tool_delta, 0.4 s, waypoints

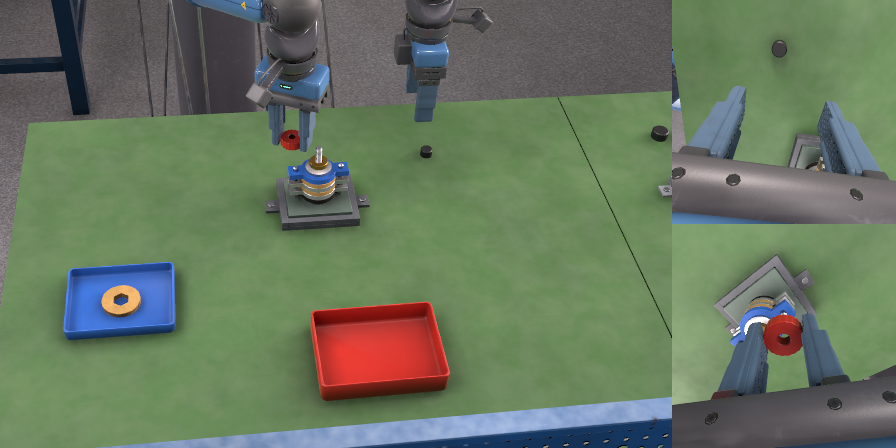R -31 908 1107, 0 100 0, -95 0 31, 33. L 167 932 1238, 0 100 0, 13 0 -99, 65. Base. Camera 1059, 3 70 71, 100 -4 0

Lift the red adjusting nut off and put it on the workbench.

R527535515500500600467 L414548483501500500509 B500500500
